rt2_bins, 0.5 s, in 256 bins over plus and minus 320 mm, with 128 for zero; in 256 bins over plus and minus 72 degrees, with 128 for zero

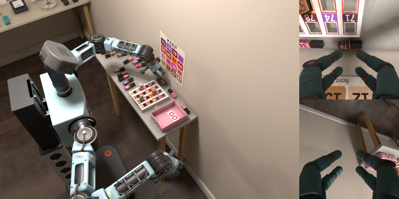R 374 -433 186, 41 22 -88, -48 88 0, 27, tips 19 -22 131, 19 21 131, -19 21 131, -19 -21 131. L 594 165 98, 37 4 -93, -13 99 0, 25, tips 19 21 131, 19 -21 131, -19 -21 131, -19 21 131. Base. Camera 123 -836 1228, 23 58 -78, 91 -42 -4

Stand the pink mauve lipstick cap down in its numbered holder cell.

0 128 128 128 128 128 128 194 128 128 128 128 128 128 128 128 128 128 128 128 128 128 122 128 128 128 197 128 128 128 128 128 128 128 128 128 128 128 128 128 128 128
